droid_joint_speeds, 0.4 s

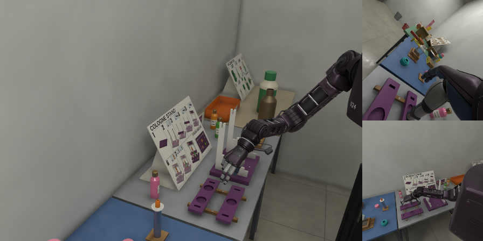R joints 23 22 -38 98 27 -54 -10, 518 -33 160, 26 -2 -97, 67 72 17, 74, tips 13 -4 105, 20 83 106, 5 82 105, -8 34 55, -18 33 50. Torso joints 817. Base. Camera 807 890 816, -10 -90 -42, -100 9 4

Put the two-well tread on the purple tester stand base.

[-0.13, -0.20, 0.26, -0.03, -0.33, -0.12, 0.52, 0.09, 0.000, 0.000, 0.000, 0.000, 0.000, 0.000, 0.000, 0.000, 0.000, 0.000, 0.000, 0.000, 0.000, 0.000, 0.000, 0.000, 0.000, 0.000, 0.000]
